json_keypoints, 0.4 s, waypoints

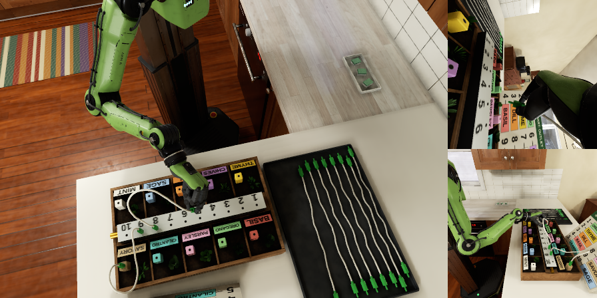R 550 -397 1108, 49 -61 -62, 87 41 29, 1, tips 15 35 124, 16 58 125, 6 45 63, -10 43 55. Base. Camera 774 -460 1934, -33 28 -90, 68 73 -2
{"arm": {"points": [491.2, -324.3, 1182.3, 541.1, -401.6, 1104.5, 559.2, -393.1, 1110.5], "thumb": [15.3, 35.3, 123.9], "index": [15.9, 57.5, 125.0], "middle": [6.4, 44.8, 62.9], "ring": [-10.1, 43.1, 55.3]}, "base": [0.0, 0.0, 0.000]}

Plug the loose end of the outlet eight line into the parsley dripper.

{"arm": {"points": [565.9, -384.9, 1164.4, 593.6, -473.1, 1087.2, 612.8, -467.5, 1090.4], "thumb": [17.0, 52.2, 118.1], "index": [18.9, 40.9, 118.1], "middle": [6.3, 44.3, 63.1]}}
